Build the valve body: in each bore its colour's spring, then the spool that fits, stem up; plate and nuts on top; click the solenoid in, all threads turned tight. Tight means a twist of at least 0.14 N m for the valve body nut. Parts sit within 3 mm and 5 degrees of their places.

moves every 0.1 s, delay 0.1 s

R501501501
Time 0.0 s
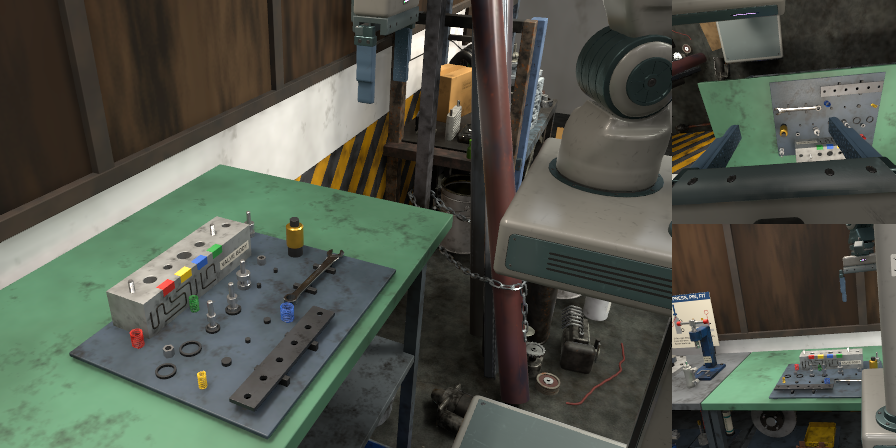C528 R517556454499600500455500411110e597457468

B505500500
B518500500
B532500500
B538500500
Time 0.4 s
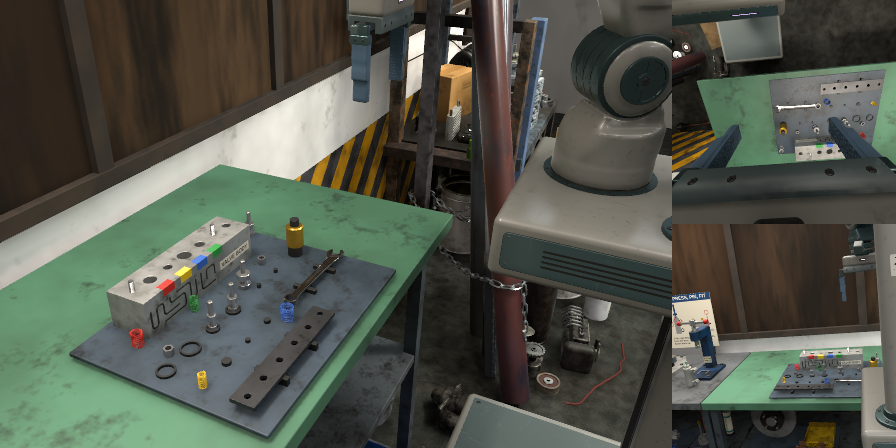C528 R514556455499600500455500411110e594457469

B532500499
B516500499
hold
hold
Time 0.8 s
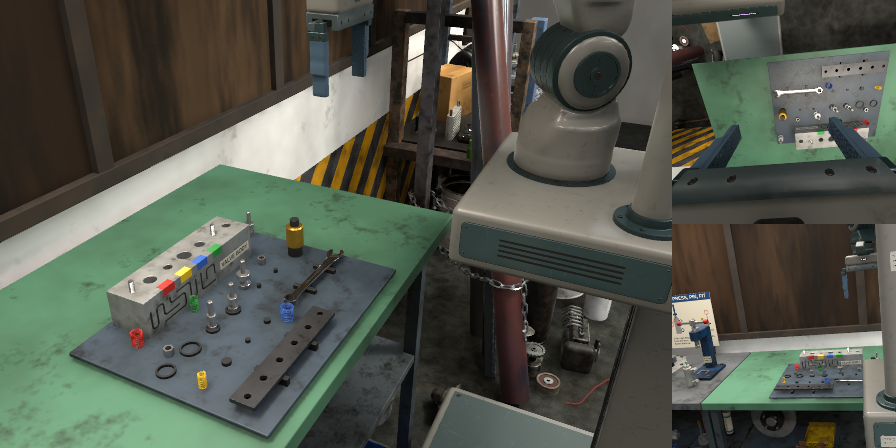C528 R502556463500600499455499411110e583457475

hold
hold
hold
R502500506
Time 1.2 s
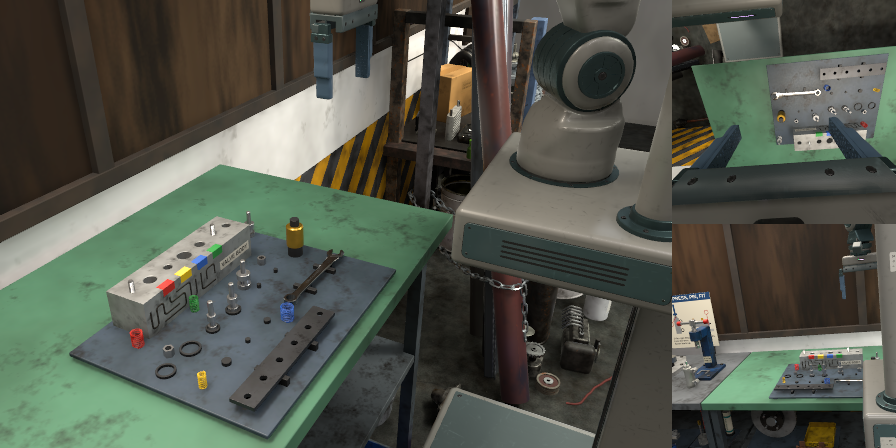C528 R504556459499600501455500411110e583457474

hold
hold
hold
hold
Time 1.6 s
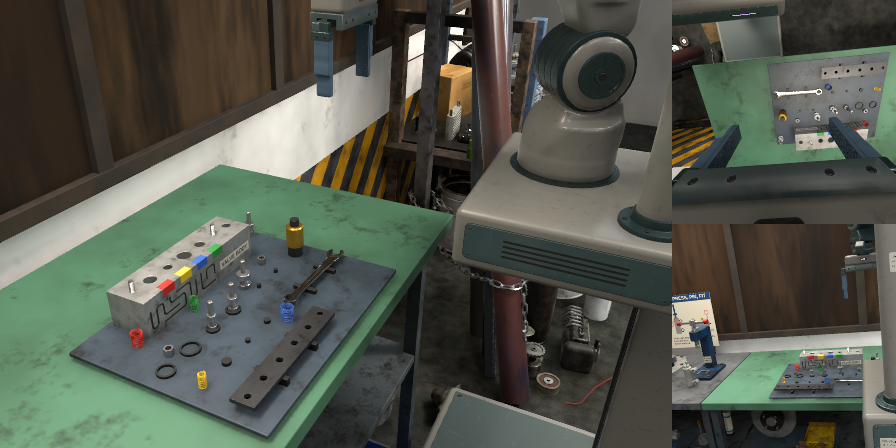C528 R504556461499600500455500411110e584457475

R496505496
R487511494
R475518484
R467524476
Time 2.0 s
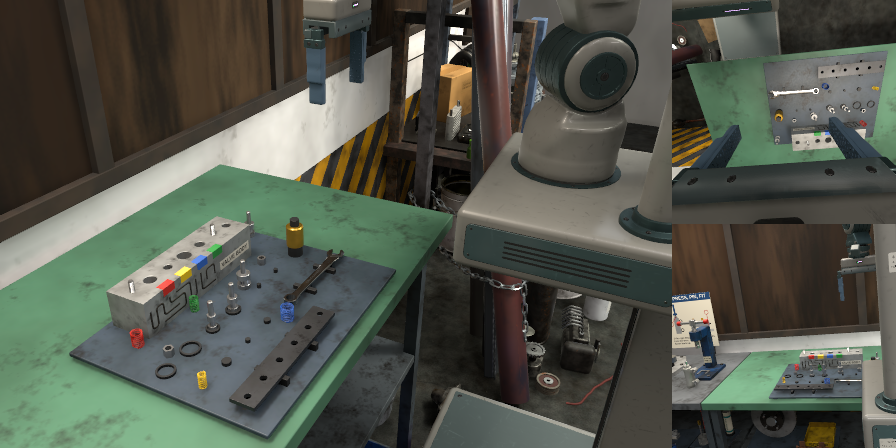C528 R500559458499600500455500411110e580458474

R463527474
R463528474500500500500
R463528474
R464529474
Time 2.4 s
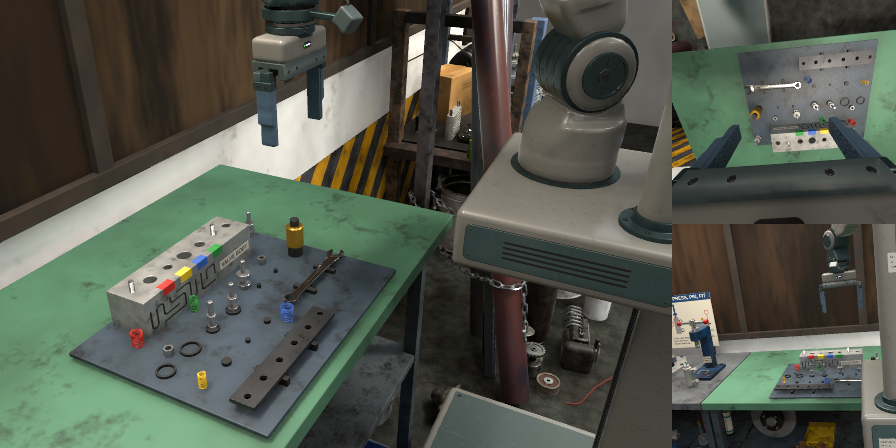C528 R484569446500600500455500411110e560463470

R466530475500499501500
R469529478
R478524485
R487517492
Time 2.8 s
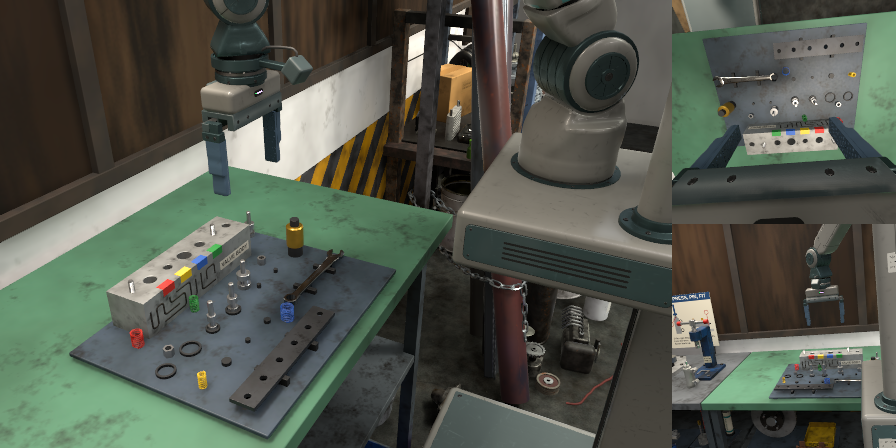C528 R469583435500600501456501410110e540474463

R495508498
hold
hold
hold
hold
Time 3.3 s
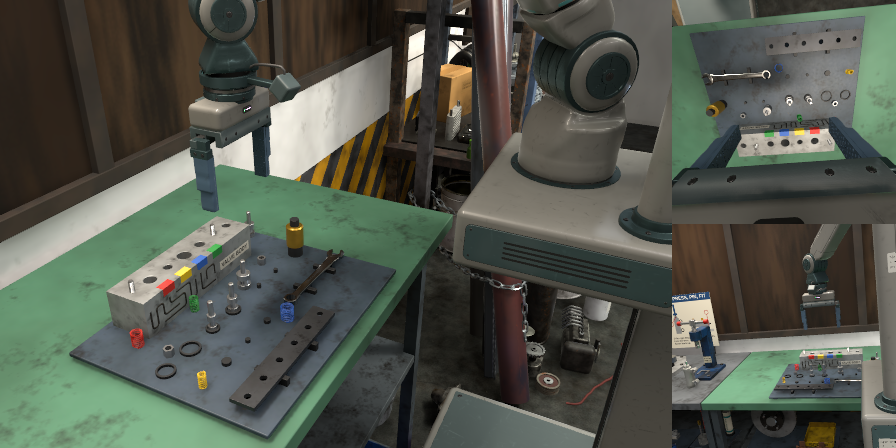C528 R468584434499600501456500410110e538475462

hold
R501501502
R502501503
hold
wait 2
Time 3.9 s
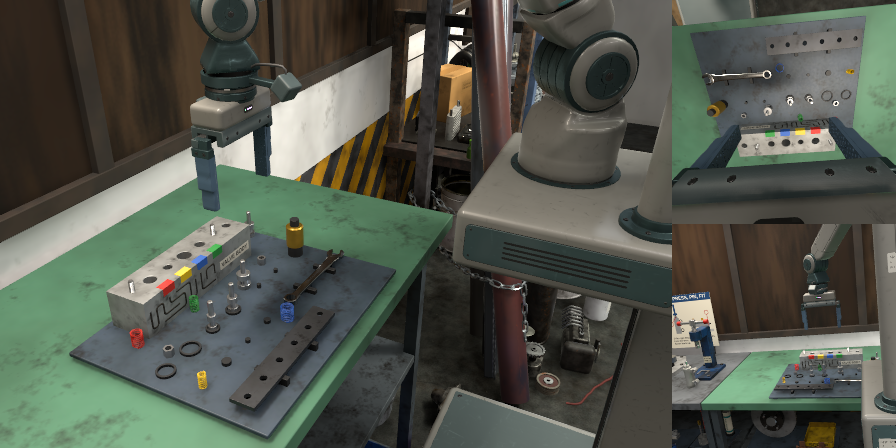C528 R468585435499600501456500410110e538475462

R504508500499503500460
R508518498499508500460
R514530496500513499460
R518539494500517499461
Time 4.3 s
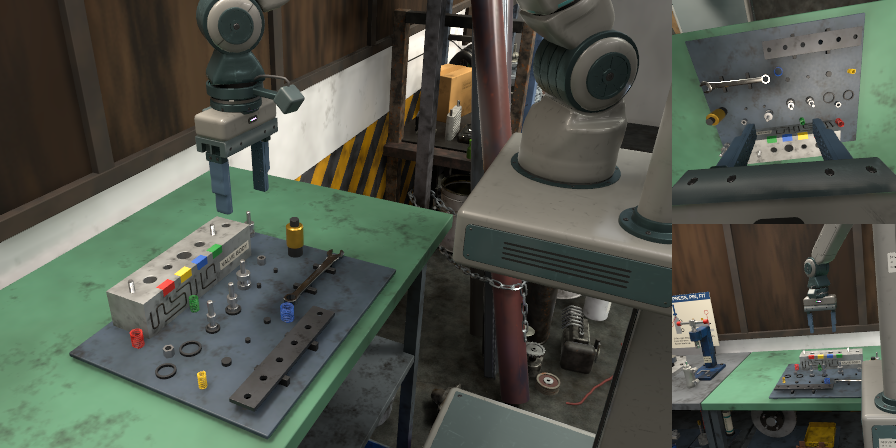C528 R471591434500600500446500416064e536477461

R521545493500519500500
R521546493500520500500
R520546494500520500500
R518546495500518500500
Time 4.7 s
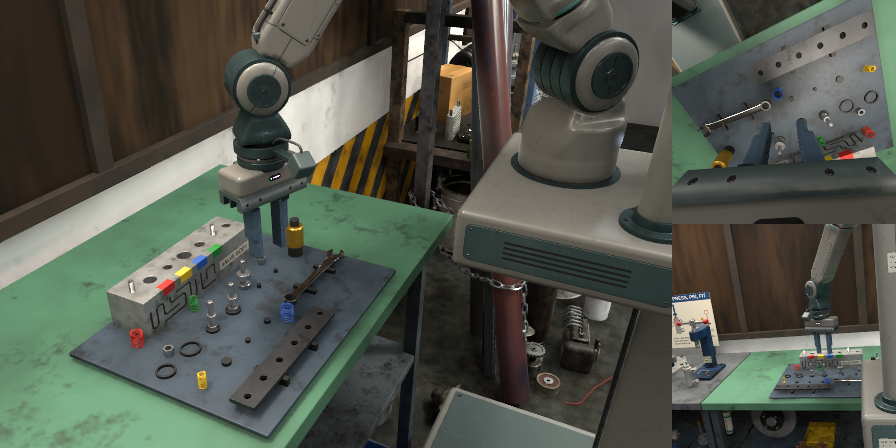C528 R478608431501600500427500432031e533481455

R514537496500513500500
R509525498500508500500
R504513500
hold
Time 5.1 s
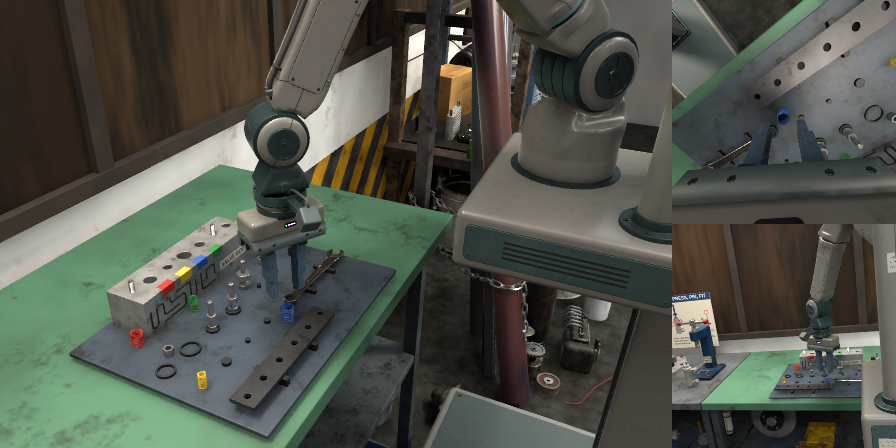C528 R483622429501600500416501445031e528488449

hold
R501500501
R501501501
R501504501
R501508501
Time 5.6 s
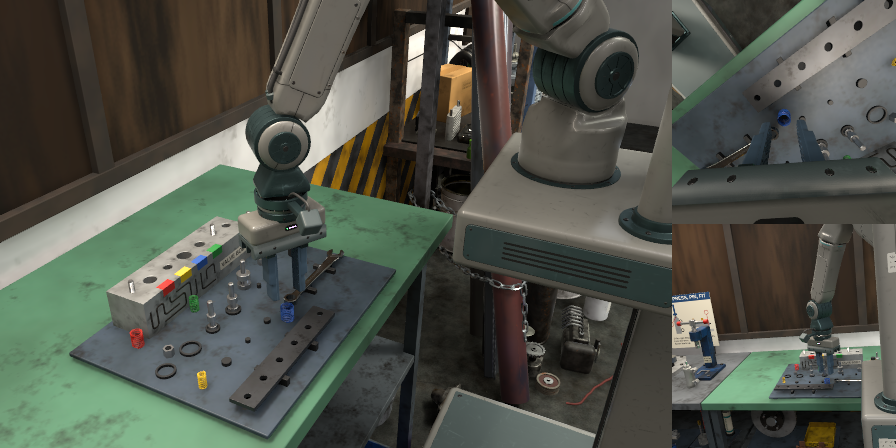C528 R483622429501600500417501445031e527488448

R501513501
R501517501
R501515501
R501510501
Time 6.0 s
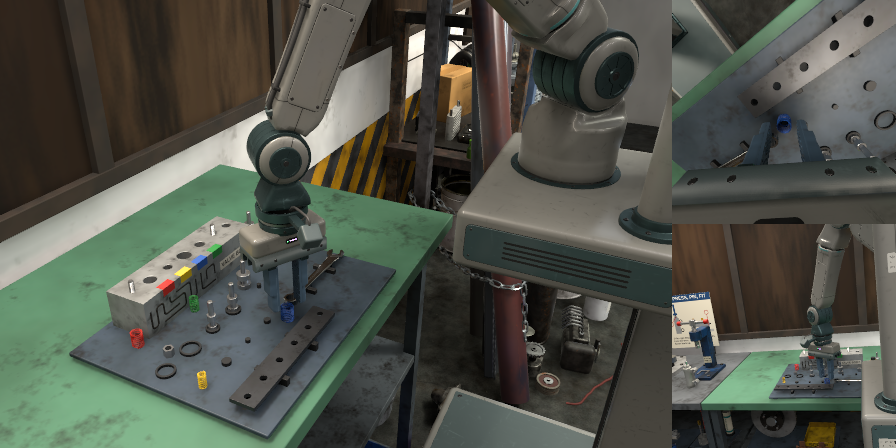C528 R483628429501600500417501445031e525491447

hold
R500502501
hold
hold
R501500502500500500469
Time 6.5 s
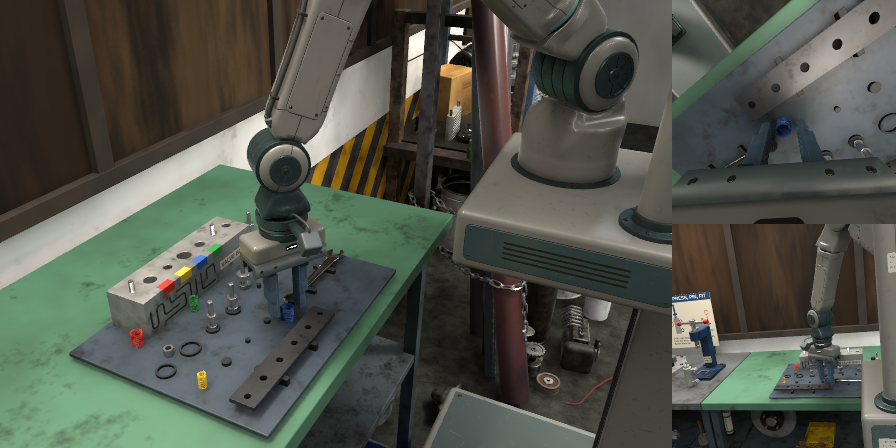C528 R483629429501600500417501445031e524493447

hold
R501501501
hold
R501499501
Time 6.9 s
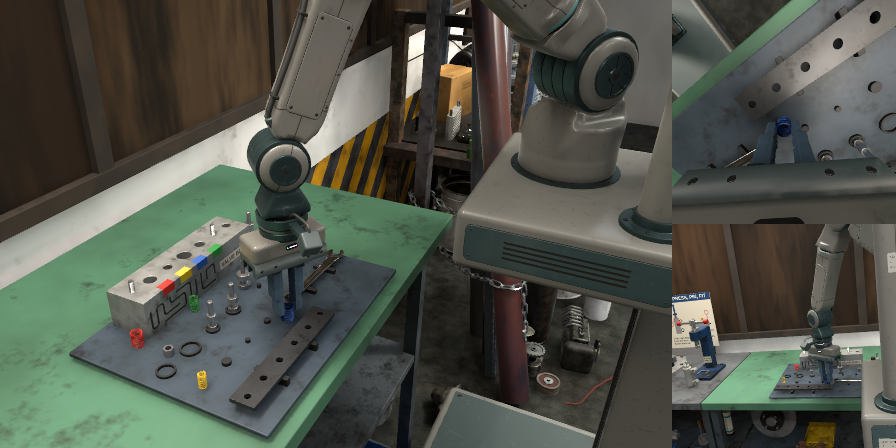C528 R483629429501600500417501445017e524493447

R499492502
R495483504499498501500
R483475510499494500500
R471472517500489500500
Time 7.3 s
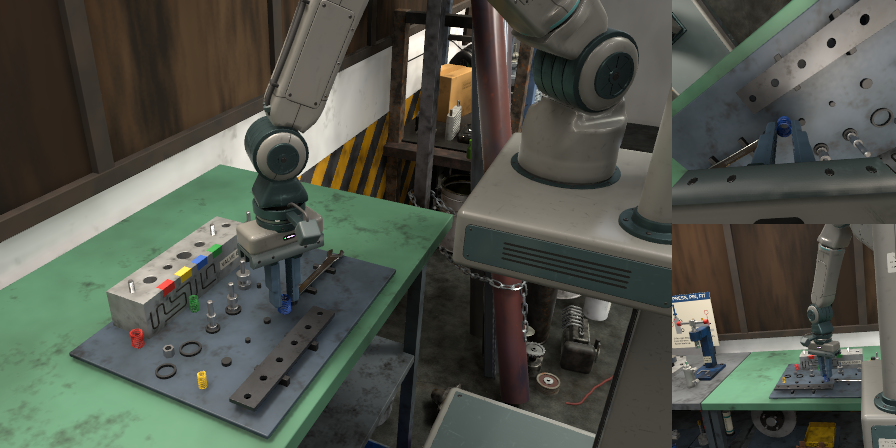C528 R481624429500600500418500443017e525491448

R460475521500485500500
R456480523500484500500
R454485525500483500500
R454489525499483500500
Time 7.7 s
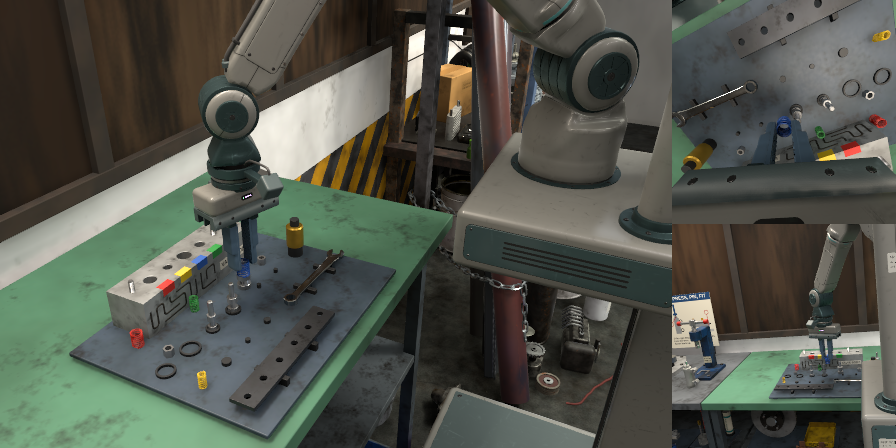C528 R464614438501600500432500427017e523490457

R455493524499483500500
R458497523500484500500
R469502517500488501500
R482506511500493501500
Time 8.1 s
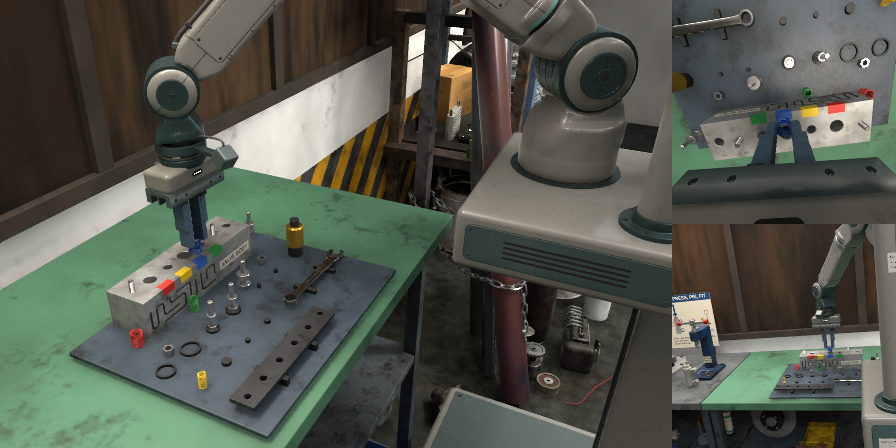C528 R444612448501600500452500412017e514499467

R493505505
R498502502500499500500
hold
hold
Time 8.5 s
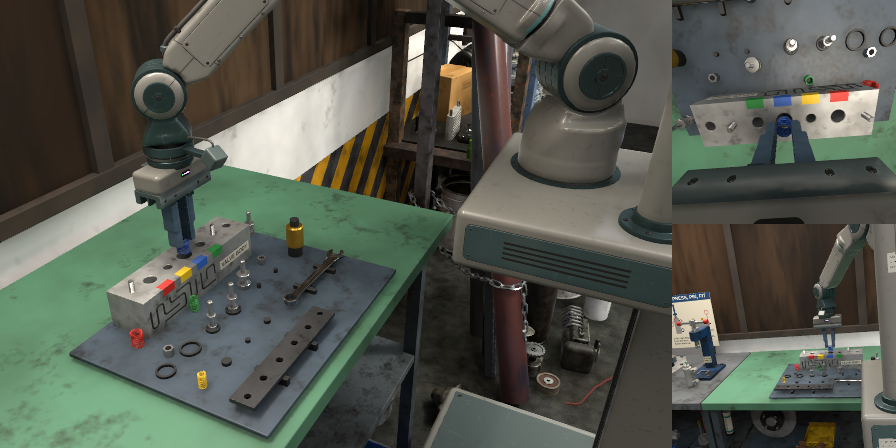C528 R442613449501600500455500411017e512501468

hold
hold
R502501500
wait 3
R501502501
R500505501
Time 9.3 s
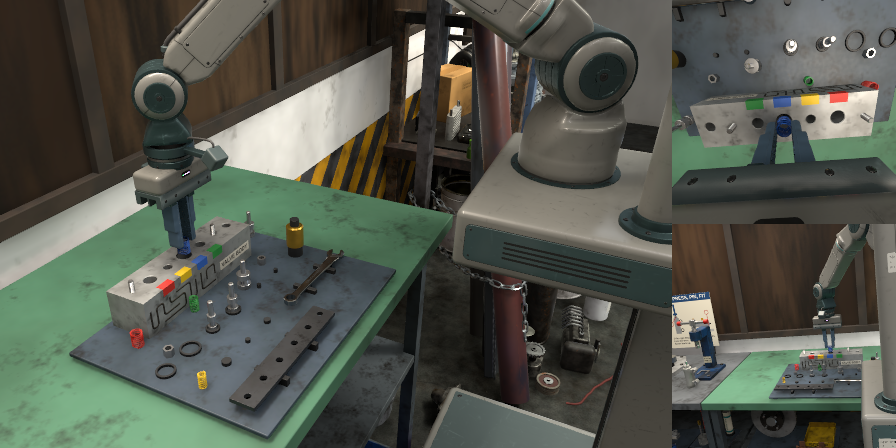C528 R442613449501600500455500411017e512501467

R500507500
R501508501
R502511501
R502513501
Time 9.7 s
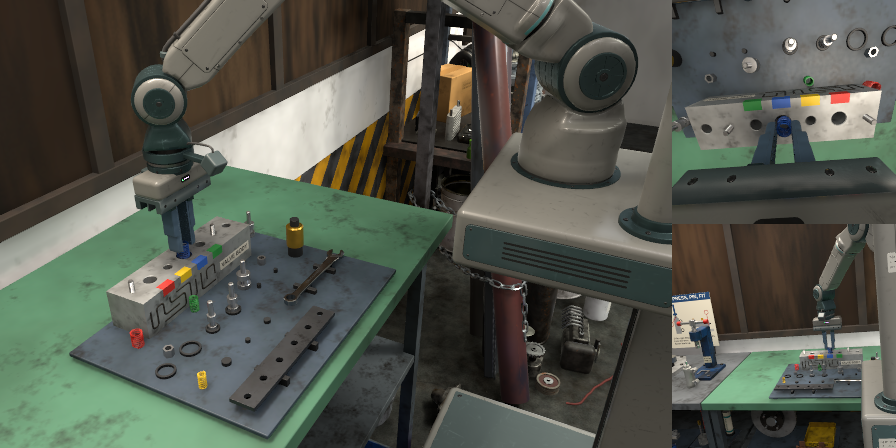C528 R442615449501600500455500411017e512503467

R501509501
hold
hold
R501500501500500500511
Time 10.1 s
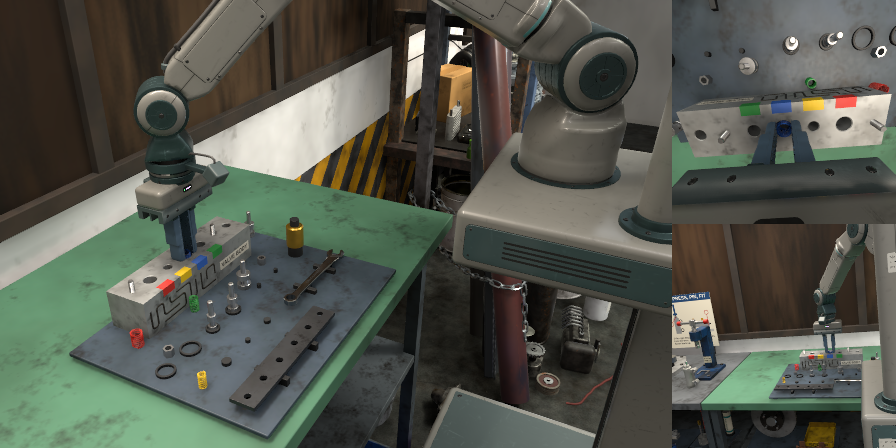C528 R442618449501600500455500411017e510505467

hold
hold
hold
R501499501
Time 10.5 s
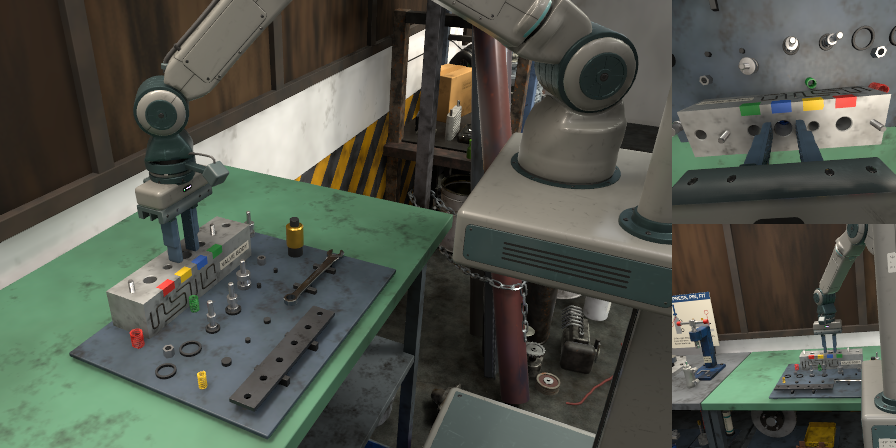C528 R442618449501600500455500411028e510504467

R500493499500501500500
R499485495500506501500
R495481481500520501500
R492481466500534500500
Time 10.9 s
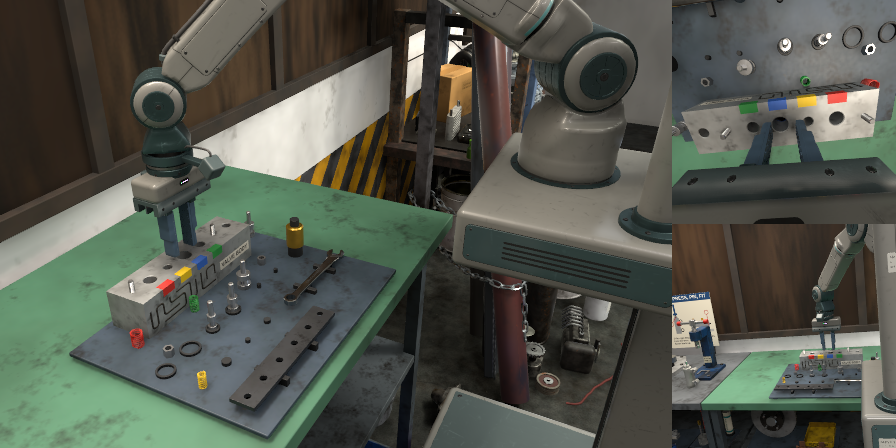C528 R441614447500600500449500414028e512503466

R489487457500543500500
R489493455500546500500
R489501456500546500500
R489509457500545500500
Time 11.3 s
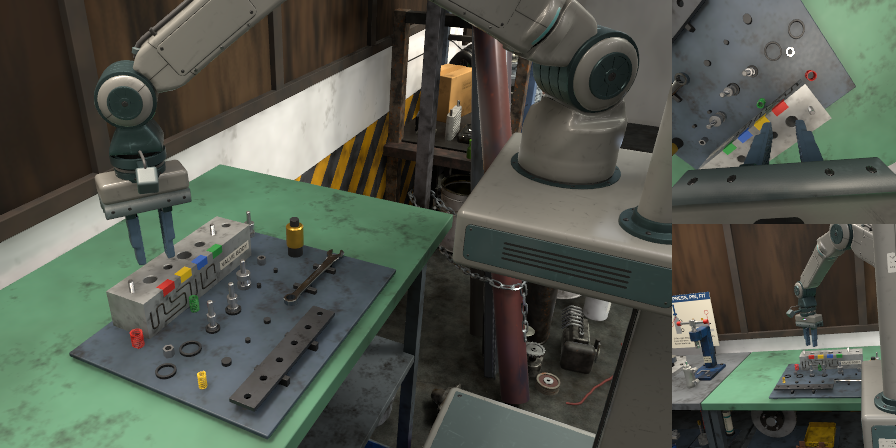C528 R436609429500600500408500460028e513506453

R492522464500538500500
R495530473500528500500
R498529486500516501500
R500521495500507501500
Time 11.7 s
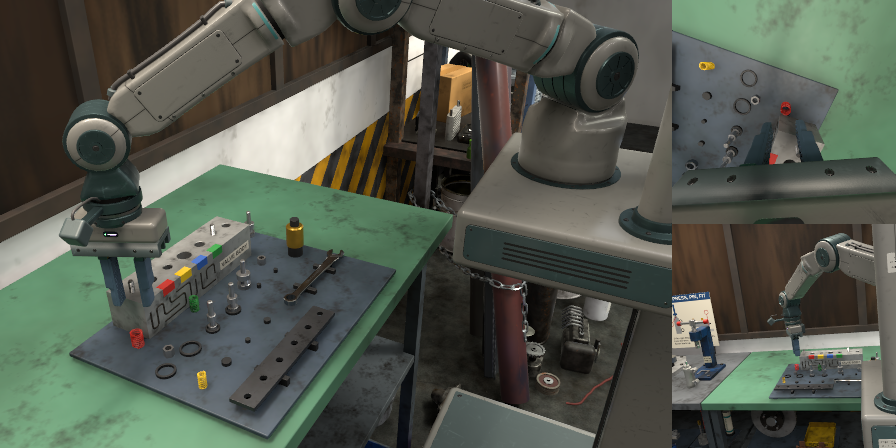C528 R433618414501600500400501508028e511519440

R501510501
hold
R501500502
hold
R501501502
